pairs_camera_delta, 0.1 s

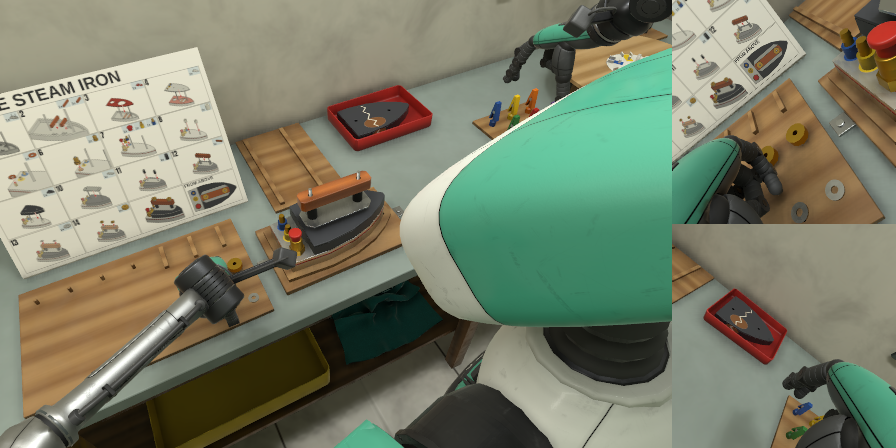R 330 -217 737, 2 66 75, -45 -66 59, 96, tips 15 -12 123, 24 106 124, 6 106 125, -10 40 66, -21 40 59. L -179 132 734, 1 67 75, 47 65 -59, 16, tips 17 -25 106, 17 -69 108, 6 -44 74, -10 -40 66, -22 -39 60. Base. Camera 655, -2 -67 -75

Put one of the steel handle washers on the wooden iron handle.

R: position x=+0 y=+0 z=+0 thumb thumb_x=+1 thumb_y=-1 thumb_z=+0 middle middle_x=+0 middle_y=+0 middle_z=+0 ring ring_x=+0 ring_y=+0 ring_z=+0 little little_x=+0 little_y=+0 little_z=+0 | L: position x=+2 y=+6 z=+10 rotation rx=+0.5 ry=-0.5 rz=-0.3 grip=-1 thumb thumb_x=+0 thumb_y=+1 thumb_z=+0 index index_x=+0 index_y=+0 index_z=-1 middle middle_x=+0 middle_y=+0 middle_z=+0 ring ring_x=+0 ring_y=+0 ring_z=+0 little little_x=+0 little_y=+0 little_z=+0 | base forward=+0 left=+0 turn_left=+0.0
